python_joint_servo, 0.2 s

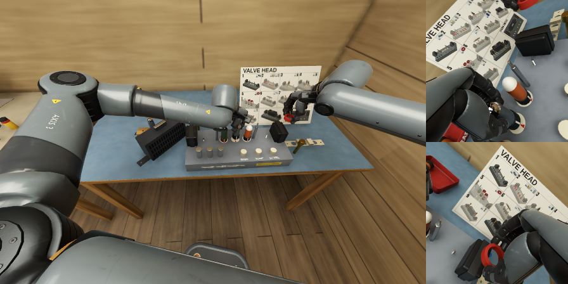R joints 75 79 -72 115 69 -56 47, 626 -205 1000, 1 -1 -100, 97 25 0, 33, tips 17 21 123, 26 71 125, 6 70 125, -14 43 56. L joints 85 52 -89 111 54 -53 66, 596 -5 927, 1 1 -100, -90 43 0, 21, tips 17 -29 123, 25 -66 124, 6 -66 124, -14 -42 56. Torso joints 605. Camera 127 15 1357, 65 12 -75, 19 -98 0
right.servo_j([1.301, 1.381, -1.255, 2.001, 1.209, -0.970, 0.814])
right.gripper.move(0.033)
right.move_thumb(0.017, 0.021, 0.123)
right.move_index(0.026, 0.071, 0.125)
right.move_middle(0.006, 0.070, 0.125)
right.move_ring(-0.014, 0.043, 0.056)
left.servo_j([1.486, 0.907, -1.560, 1.930, 0.946, -0.924, 1.156])
left.gripper.move(0.021)
left.move_thumb(0.017, -0.029, 0.123)
left.move_index(0.025, -0.066, 0.124)
left.move_middle(0.006, -0.066, 0.124)
left.move_ring(-0.014, -0.042, 0.056)
torso.move(0.605)

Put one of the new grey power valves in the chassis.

right.gripper.move(0.019)
right.move_thumb(0.019, 0.039, 0.119)
right.move_index(0.025, 0.062, 0.123)
right.move_middle(0.006, 0.061, 0.122)
right.move_ring(-0.013, 0.043, 0.056)
left.servo_j([1.474, 0.901, -1.564, 1.923, 0.930, -0.917, 1.161])
left.gripper.move(0.006)
left.move_thumb(0.018, -0.046, 0.118)
left.move_index(0.024, -0.059, 0.122)
left.move_middle(0.006, -0.056, 0.121)
left.move_ring(-0.013, -0.042, 0.056)
